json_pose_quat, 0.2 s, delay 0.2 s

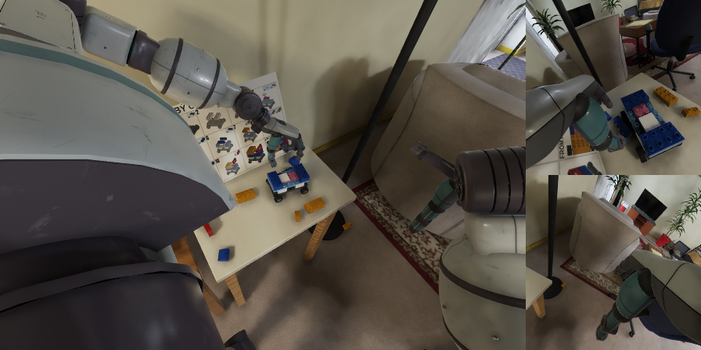R 596 73 1000, 0 0 -100, 100 0 0, 119, tips 21 -14 152, 30 130 154, 6 130 155. L 496 483 822, -6 -26 -96, -97 23 0, 47, tips 21 -12 153, 21 -104 155, 8 -55 93. Base. Head 58 53. Camera 142 63 1457, 31 51 -80, 85 -52 0
{"right": {"position": [0.596, 0.073, 1.000], "rotation": [0.000, -0.707, -0.707, 0.000], "gripper": 0.119, "thumb": [0.021, -0.014, 0.152], "index": [0.030, 0.130, 0.154], "middle": [0.006, 0.130, 0.155]}, "left": {"position": [0.496, 0.483, 0.822], "rotation": [0.105, 0.615, -0.777, 0.081], "gripper": 0.047, "thumb": [0.021, -0.012, 0.153], "index": [0.021, -0.104, 0.155], "middle": [0.008, -0.055, 0.093]}, "base": [0.000, 0.000, 0.000], "head": [1.021, 0.930]}

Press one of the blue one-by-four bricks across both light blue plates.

{"right": {"position": [0.597, 0.073, 0.999]}, "left": {"position": [0.496, 0.483, 0.807], "rotation": [0.103, 0.647, -0.749, 0.094], "gripper": 0.048, "thumb": [0.021, -0.011, 0.153]}}
